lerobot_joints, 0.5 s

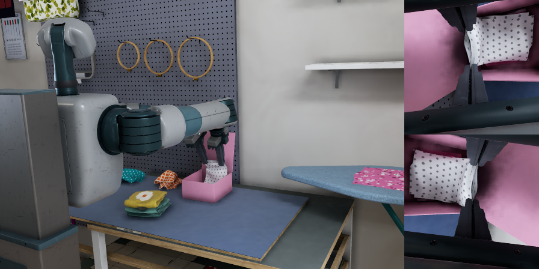R joints 90 7 -105 46 90 -58 -48, 883 -55 156, 37 9 -92, 93 -2 37, 2. L joints 86 5 -95 43 82 -62 -49, 882 34 156, 37 -11 -92, -93 -2 -37, 2. Torso joints 652. Base. Camera -728 -898 657, 85 50 -20, 50 -87 -4
{"right_j1.pos": 89.8, "right_j2.pos": 6.7, "right_j3.pos": -105.3, "right_j4.pos": 45.8, "right_j5.pos": 89.7, "right_j6.pos": -58.4, "right_j7.pos": -47.9, "right_grip.pos": 2, "left_j1.pos": 86.3, "left_j2.pos": 5.1, "left_j3.pos": -95.4, "left_j4.pos": 43.3, "left_j5.pos": 82.4, "left_j6.pos": -62.3, "left_j7.pos": -49.2, "left_grip.pos": 2, "t1.pos": 652.2, "forward.pos": 0.0, "left.pos": 0.0, "turn_left.pos": 0.0}

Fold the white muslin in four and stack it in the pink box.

{"right_j1.pos": 89.0, "right_j2.pos": 6.5, "right_j3.pos": -105.4, "right_j4.pos": 45.1, "right_j5.pos": 88.8, "right_j6.pos": -56.8, "right_j7.pos": -47.9, "right_grip.pos": 0, "left_j1.pos": 85.6, "left_j2.pos": 4.6, "left_j3.pos": -95.6, "left_j4.pos": 42.3, "left_j5.pos": 81.4, "left_j6.pos": -60.9, "left_j7.pos": -48.8, "left_grip.pos": 0, "t1.pos": 652.2, "forward.pos": 0.0, "left.pos": -0.1, "turn_left.pos": 0.0}
